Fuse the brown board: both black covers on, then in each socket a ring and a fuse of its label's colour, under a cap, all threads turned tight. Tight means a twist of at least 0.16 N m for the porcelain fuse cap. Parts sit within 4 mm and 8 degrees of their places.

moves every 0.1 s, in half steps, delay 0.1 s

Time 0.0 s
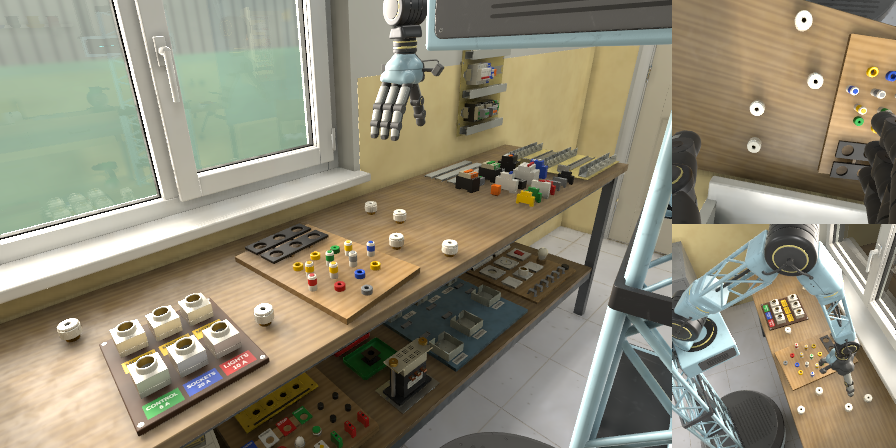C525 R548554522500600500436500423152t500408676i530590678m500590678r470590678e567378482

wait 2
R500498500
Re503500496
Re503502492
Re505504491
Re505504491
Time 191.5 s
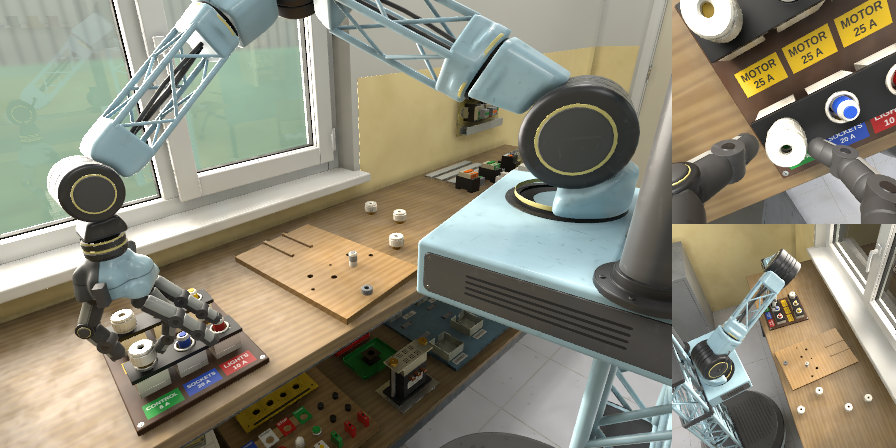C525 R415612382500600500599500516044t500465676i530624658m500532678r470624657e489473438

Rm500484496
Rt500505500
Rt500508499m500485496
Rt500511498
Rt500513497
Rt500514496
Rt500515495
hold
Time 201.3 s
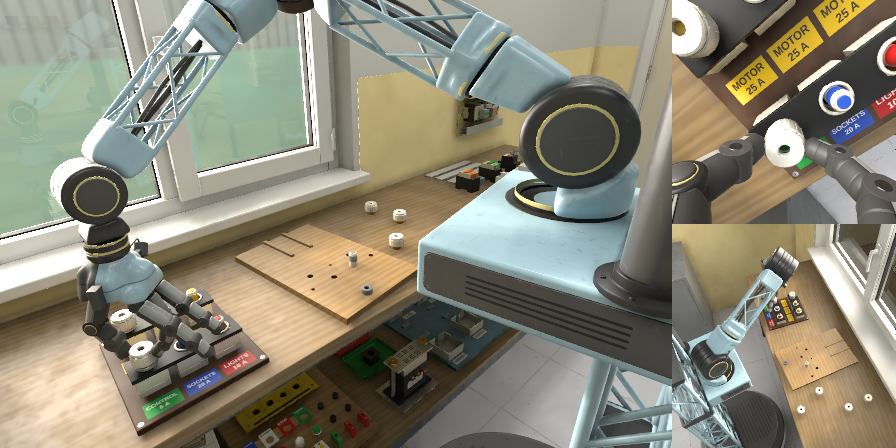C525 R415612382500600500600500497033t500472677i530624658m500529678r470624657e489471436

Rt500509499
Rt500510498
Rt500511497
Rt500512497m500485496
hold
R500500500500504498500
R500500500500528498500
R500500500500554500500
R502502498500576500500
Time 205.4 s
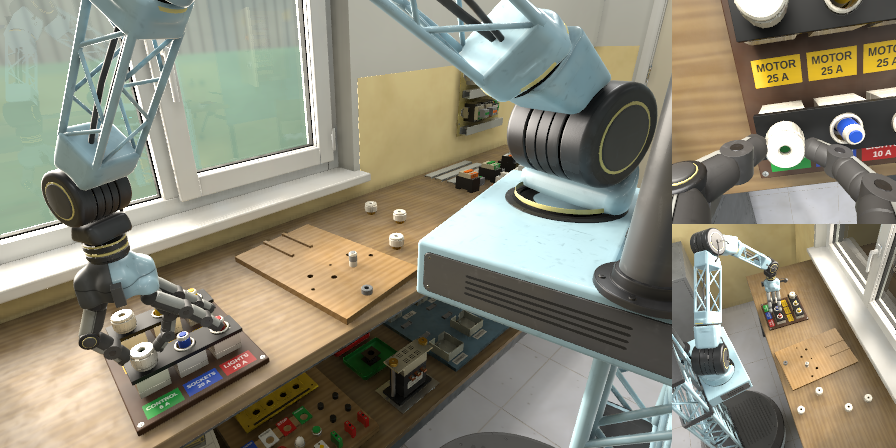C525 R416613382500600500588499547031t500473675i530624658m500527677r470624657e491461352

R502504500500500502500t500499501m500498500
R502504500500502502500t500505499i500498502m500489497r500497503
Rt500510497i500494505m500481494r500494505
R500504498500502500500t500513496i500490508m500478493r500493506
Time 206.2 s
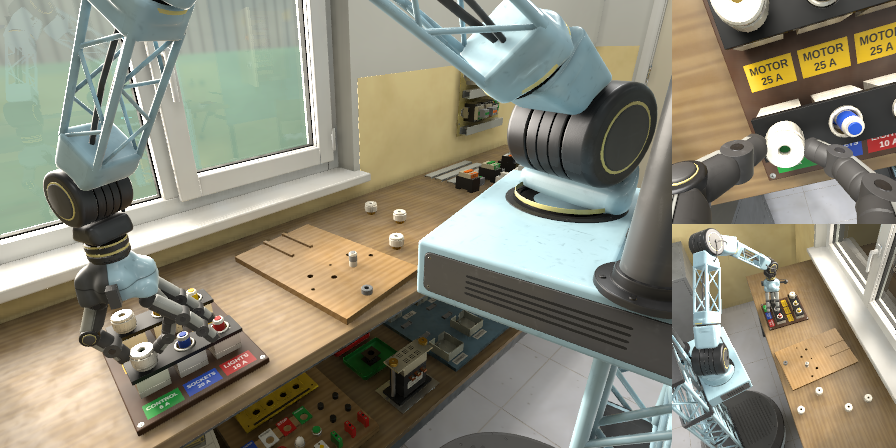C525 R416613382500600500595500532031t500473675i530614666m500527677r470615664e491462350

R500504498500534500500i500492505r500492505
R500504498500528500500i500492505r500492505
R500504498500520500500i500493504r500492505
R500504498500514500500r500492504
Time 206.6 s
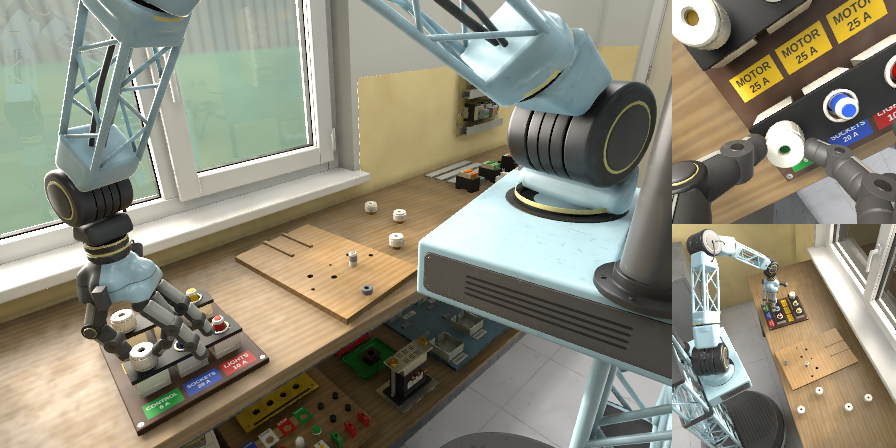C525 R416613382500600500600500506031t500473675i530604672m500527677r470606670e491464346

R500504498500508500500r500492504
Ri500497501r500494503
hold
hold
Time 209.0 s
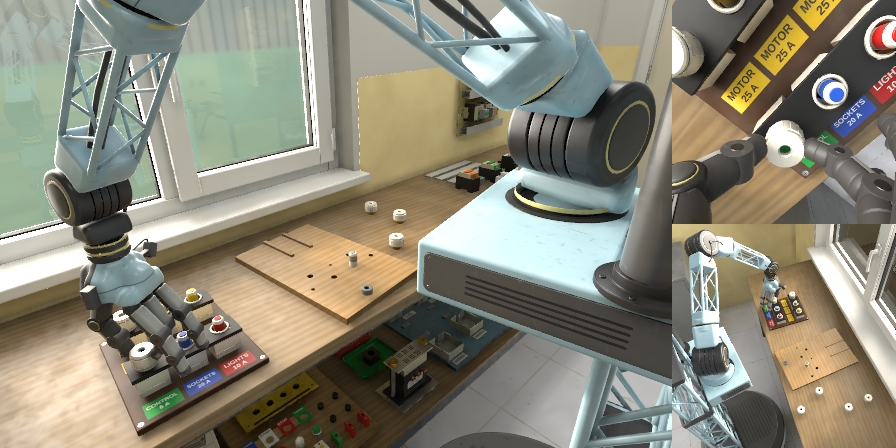C525 R416613382501600500598499481031t500473675i530595676m500527677r470594676e491466343

Rt500499500
Rt500499500m500501500
R502500500t500498500
R502484500t500494500i500504498m500505500r500503498
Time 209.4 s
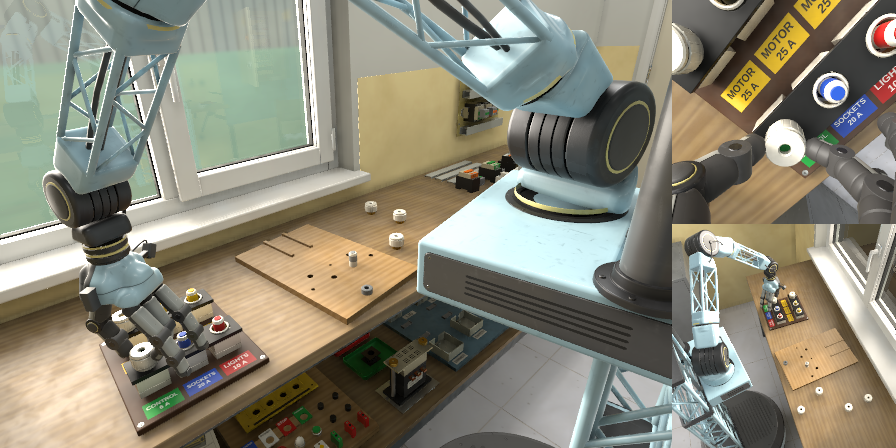C525 R416613382501600500598499481036t500471675i530595676m500530678r470596676e491466343

R503466504500498502500t500491500i500515492m500507500r500516491
R521452521500490502500i500517491m500505500r500517490
R543448542500478500500i500516490r500516490
R564460561500470498500t500499500i500515489r500515489
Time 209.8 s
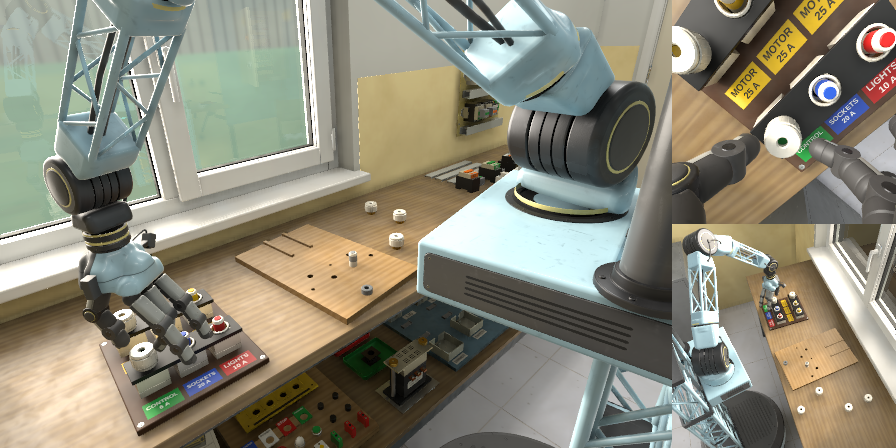C525 R418607383500600500599500484048t500464675i530606670m500535678r470607670e494461344

R575478573500466498500i500513490r500512491
R580492577500462500500r500509493
R580496577500460500500i500505496
R582498578500458498500r500502498
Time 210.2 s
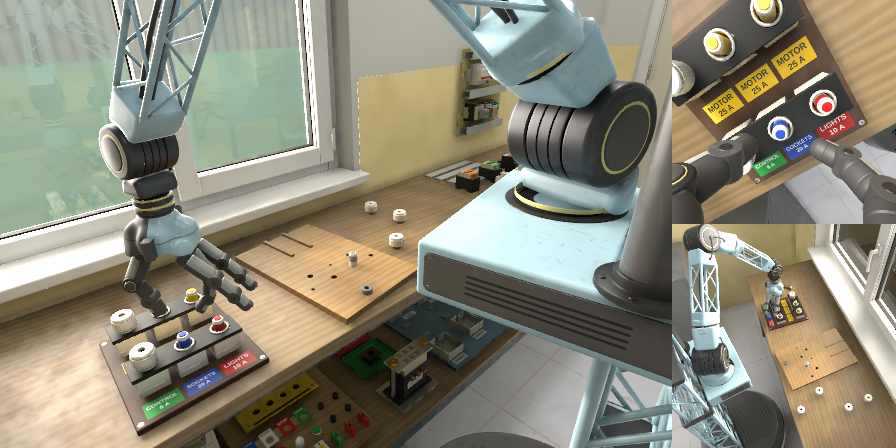C525 R432601398499600500600501510050t500462675i530622659m500536678r470622659e500448356

R581500575500456498500
R581500575500454498500i500501499r500501499
R580498577500452498500
R581498575500450500500
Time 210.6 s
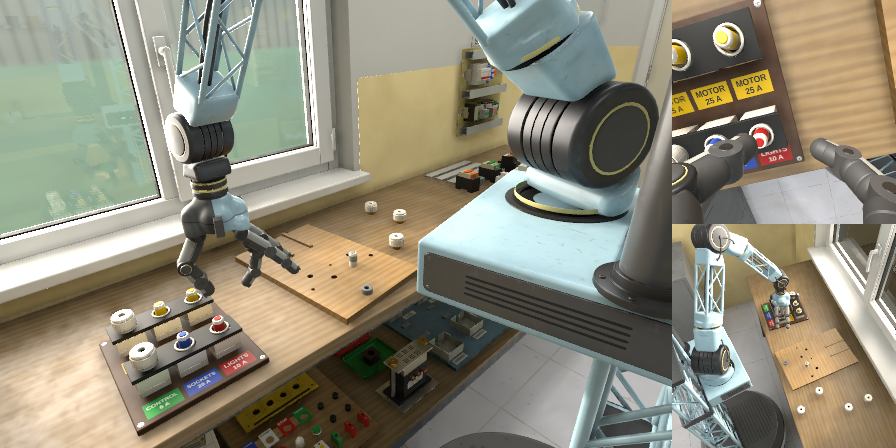C525 R450601414500600500591500541050t500463675i530624657m500536678r470624657e505439373

R579500575500450500500
R579500575500450498500
R577500573500450498500
R575500571500450500500
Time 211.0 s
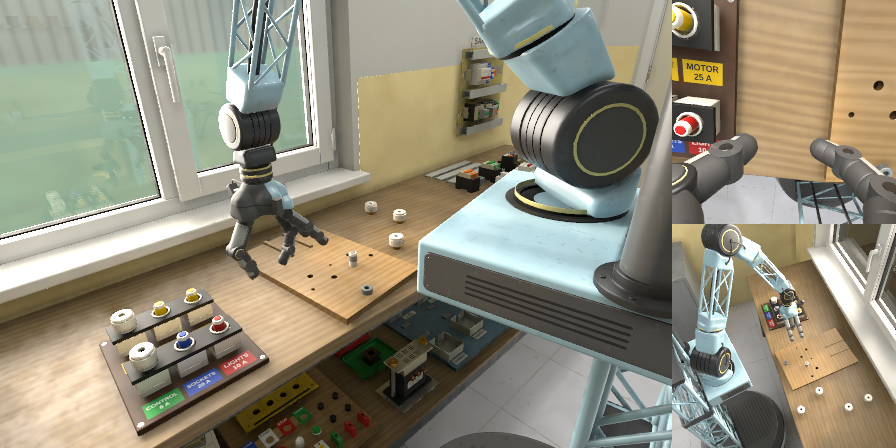C525 R467601430500600500569500572050t500463675i530625657m500536678r470625657e511433390

R573498570500450500500
R571498570500452500500
R570500568500454498500
R570500566500456498500e531492555
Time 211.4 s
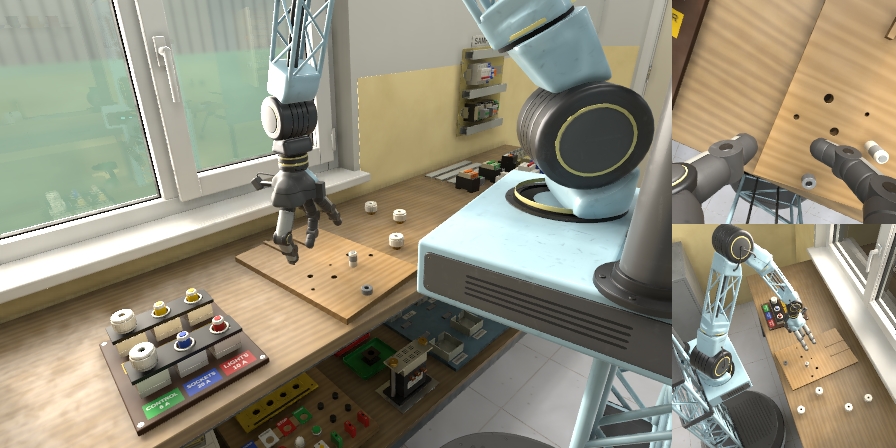C525 R482601445499600500538501592050t500463675i530625657m500536678r470625657e519429407

R568500564500456500500e534494551
R568500564500456500500e535494553
R570500566500456500500e530496548
R570500568500456500500e525498542
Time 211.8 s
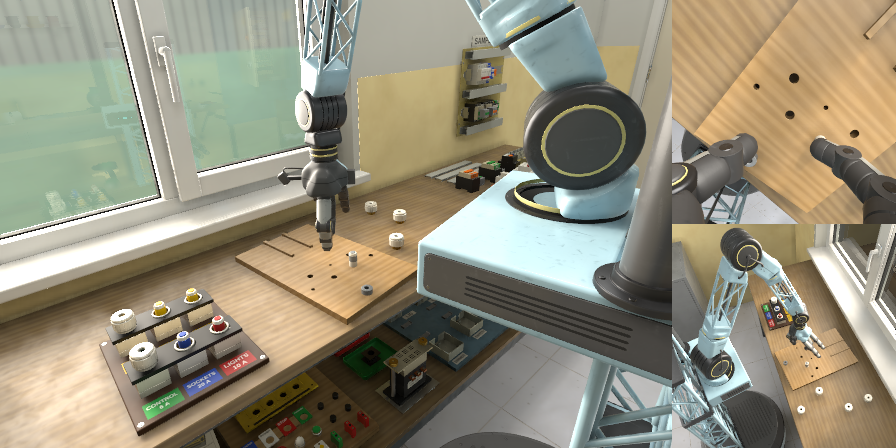C525 R497601459500600500506500600050t500463675i530625657m500536678r470625657e527428420

R570500568502456500500e520502535
R570500568502458498500e525502540
R570500568500460498500e536502549
R570500568500462500500e543502554
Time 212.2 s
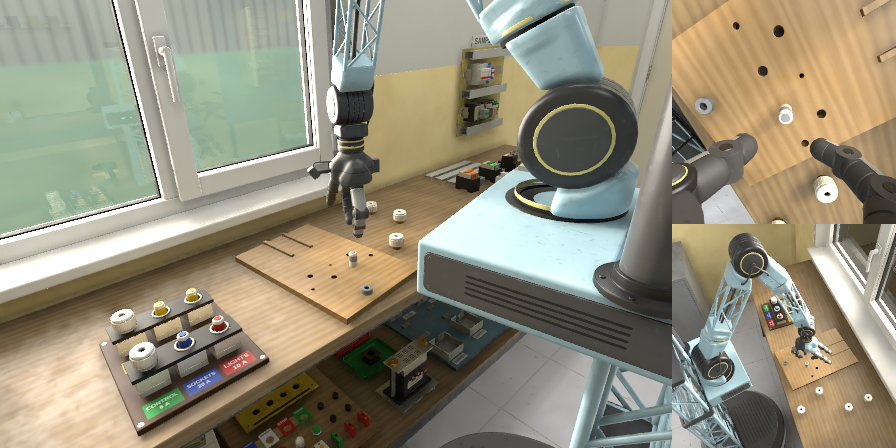C525 R512601474500600500473500596050t500463675i530625657m500536678r470625657e533428429

R570502568500464500500
R570504566500464500500
R572510566500466500500
R572518568502468500500
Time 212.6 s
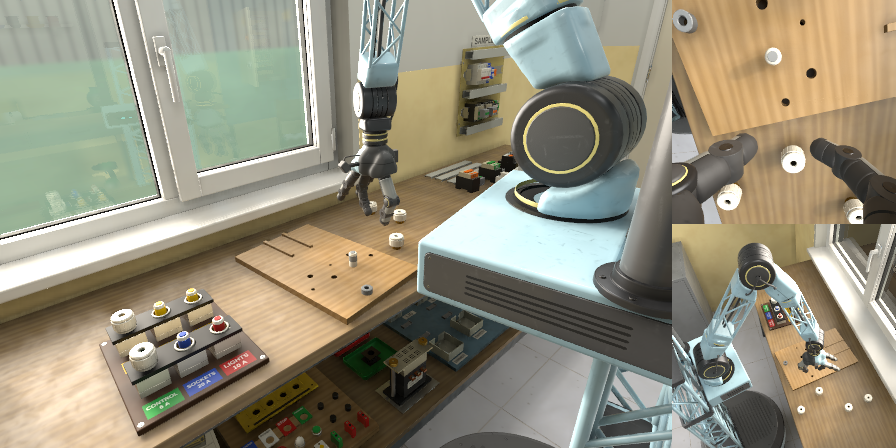C525 R527602488500600499448500585050t500463675i530625657m500536678r470625657e543428441

R564528563502472500500
R545534542500480500500
R523532523500488500500
R507520507
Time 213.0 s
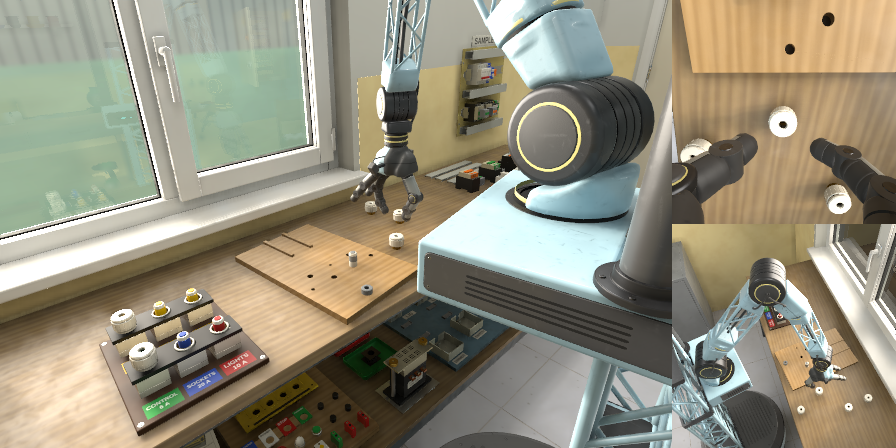C525 R541607501500600499431500573050t500463675i530625657m500536678r470625657e552433454

R502506500502498498500
hold
hold
R498514498
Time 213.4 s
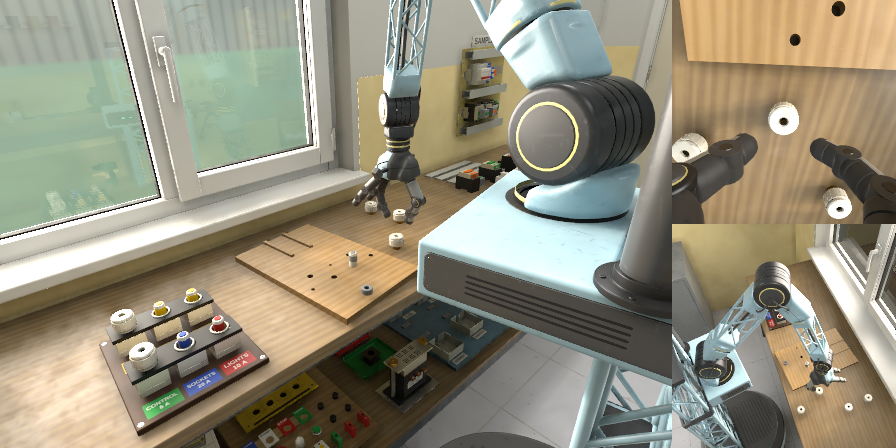C525 R542610502500600500429500570050t500463675i530625657m500536678r470625657e551435457

R497532494
R497552494
R499564496
R500558498
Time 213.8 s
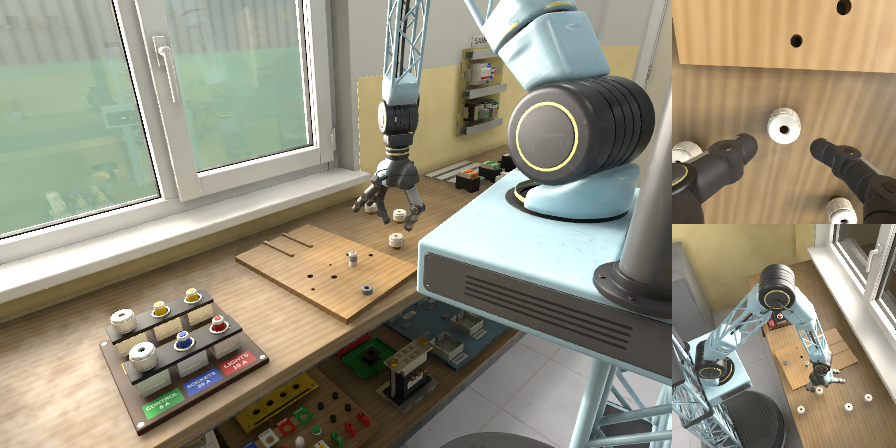C525 R541616501500600500429500571050t500463675i530625657m500536678r470625657e550439461

R500540500
R500518498
hold
hold
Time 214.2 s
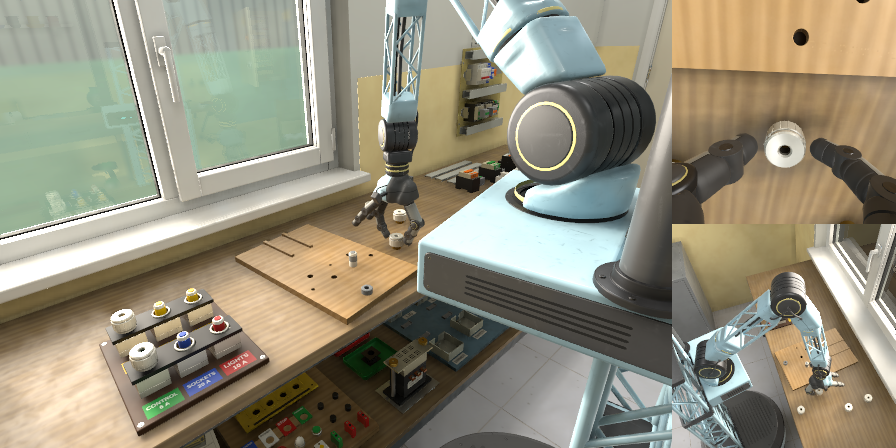C525 R541625501500600500429500571050t500463675i530625657m500536678r470625657e548445469

hold
Rt500509501m500490501
hold
Rm500490500
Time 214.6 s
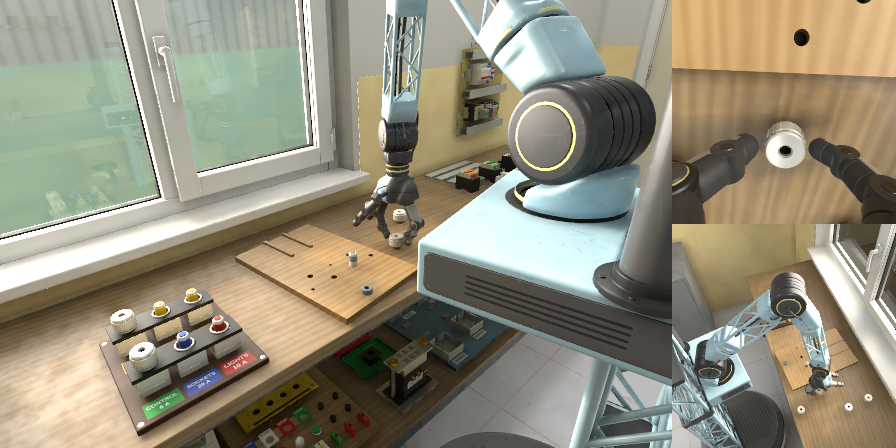C525 R541625501500600500429500571043t500466676i530625657m500532678r470625657e548445469

Rm500493499
Rt500503499m500492498
Rt500505499m500489497
Rt500506498m500487496
